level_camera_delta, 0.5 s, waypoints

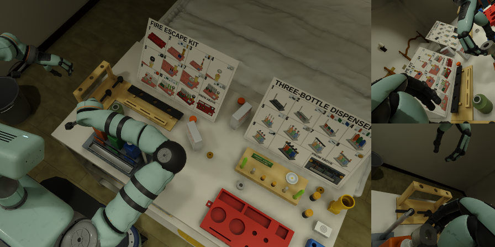R -329 981 533, -5 100 0, -22 -1 98, 24, tips 13 20 104, 21 57 105, 5 56 105. L -448 927 679, 21 98 3, -97 21 -13, 27, tips 12 -20 104, 20 -58 105, 5 -59 105. Base. Camera 1192, 0 89 45, 100 0 0

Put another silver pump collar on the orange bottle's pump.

R501512500500500500485t502520494i498488497m500492497 L500500500500500500501t500500500i500500500m500500499 B500500500
